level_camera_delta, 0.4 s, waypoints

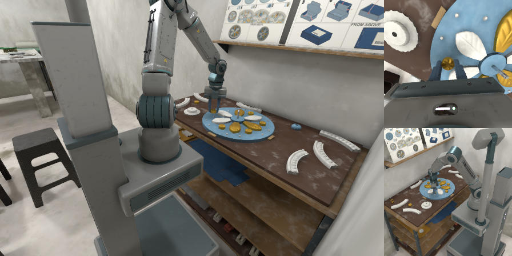R 125 385 898, 0 100 1, 99 0 -11, 31. Base. Camera 458, 1 49 87, 100 -2 0

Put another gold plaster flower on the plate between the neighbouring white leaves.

R507502497500500500490 B500500500
